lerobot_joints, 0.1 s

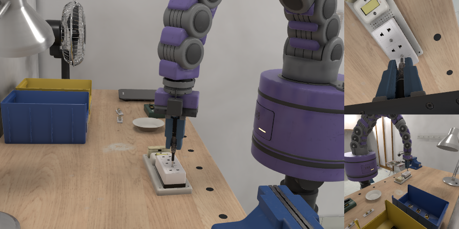R joints -31 15 2 25 -5 12 -42, 472 251 113, 0 1 -100, -96 28 0, 14. Torso joints 201. Base. Camera 617 1091 443, -15 -94 -29, -99 14 6
{"j1.pos": -31.0, "j2.pos": 15.0, "j3.pos": 2.1, "j4.pos": 24.9, "j5.pos": -4.7, "j6.pos": 11.6, "j7.pos": -41.8, "grip.pos": 14, "t1.pos": 200.7, "forward.pos": 0.0, "left.pos": 0.0, "turn_left.pos": 0.0}

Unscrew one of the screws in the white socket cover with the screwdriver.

{"j1.pos": -34.3, "j2.pos": 15.2, "j3.pos": 6.2, "j4.pos": 24.7, "j5.pos": -15.0, "j6.pos": 12.0, "j7.pos": -65.6, "grip.pos": 4, "t1.pos": 200.5, "forward.pos": -0.1, "left.pos": -0.2, "turn_left.pos": 0.0}
